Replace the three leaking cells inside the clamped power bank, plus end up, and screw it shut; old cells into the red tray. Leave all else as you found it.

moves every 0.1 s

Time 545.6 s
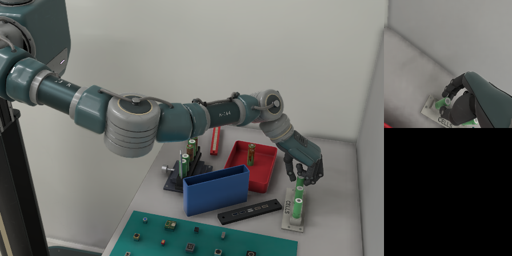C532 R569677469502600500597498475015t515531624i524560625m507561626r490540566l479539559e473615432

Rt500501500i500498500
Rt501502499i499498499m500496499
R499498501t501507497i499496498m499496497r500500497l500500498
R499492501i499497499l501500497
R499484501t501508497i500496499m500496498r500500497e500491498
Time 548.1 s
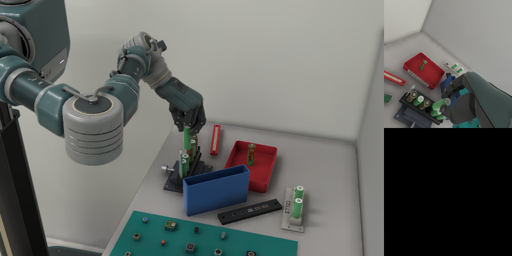C532 R499651485502600500597498476011t515532624i524558625m507559626r490543556l478542551e462602409

R499500501
hold
R499500501
R500504501
R500510501501500500500
R500517501
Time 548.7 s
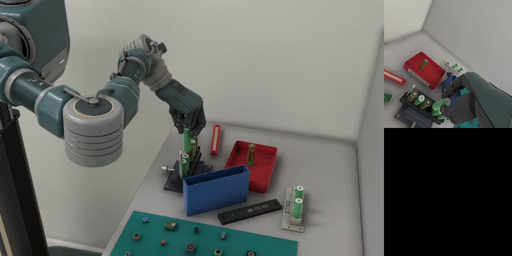C532 R499653485502600501597499476011t515532624i524558625m507559626r490543556l478542551e461604409

R500522501
R500522501
R499519502e499508501
R499514502
R499511501
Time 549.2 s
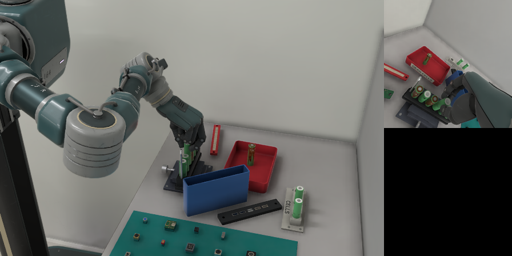C532 R500664485501600501597499476011t515532624i524558625m507559626r490543556l478542551e461609409

R499510501
R499510501
R499510501
R499509501
R500505501
